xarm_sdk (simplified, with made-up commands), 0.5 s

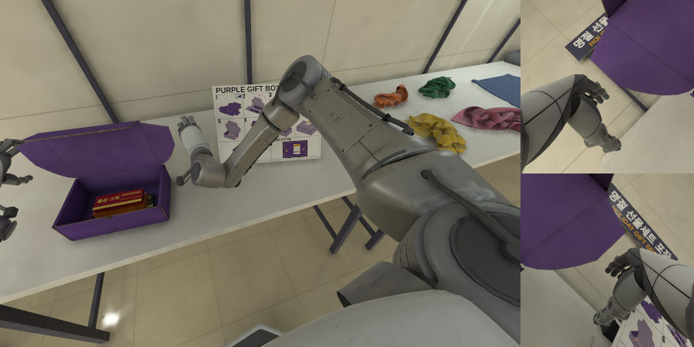R 777 -96 942, 81 -18 -56, 58 12 81, 86, tips 10 0 134, 25 102 136, 7 102 135, -12 102 131. L 885 395 942, 81 -18 -56, -48 35 -80, 86, tips 10 0 134, 25 -102 135, 6 -102 135, -11 -102 132. Base. Head -27 46. Camera 128 -36 1385, 61 -32 -72, -46 -89 0
right.set_servo_cartesian([777.4, -95.8, 942.3, 124.7, 11.5, 85.5])
right.set_gripper_position(703)
right.move_thumb(10.3, -0.1, 134.0)
right.move_index(24.5, 101.8, 135.6)
right.move_middle(6.9, 101.9, 135.3)
right.move_ring(-11.5, 102.4, 131.5)
left.set_servo_cartesian([884.9, 394.6, 941.7, -124.8, 11.5, -110.4])
left.set_gripper_position(703)
left.move_thumb(10.4, -0.2, 133.6)
left.move_index(24.7, -101.8, 135.2)
left.move_middle(6.3, -102.4, 135.3)
left.move_ring(-10.9, -102.4, 131.6)
base.move(0.0, 0.0, 0.0)
head.move(-27.5, 45.9)

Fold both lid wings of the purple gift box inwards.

right.set_servo_cartesian([777.4, -96.9, 941.9, 124.7, 11.5, 85.5])
right.set_gripper_position(704)
right.move_thumb(10.0, -0.6, 134.0)
right.move_index(24.5, 101.9, 135.6)
right.move_middle(6.8, 101.7, 135.3)
right.move_ring(-11.5, 102.5, 131.5)
left.set_servo_cartesian([884.6, 392.3, 942.0, -124.8, 11.4, -110.4])
left.set_gripper_position(701)
left.move_thumb(10.0, 0.1, 133.6)
left.move_middle(6.3, -101.6, 134.7)
left.move_ring(-10.6, -102.7, 131.6)
base.move(0.1, 0.0, 0.0)
head.move(-27.3, 45.9)
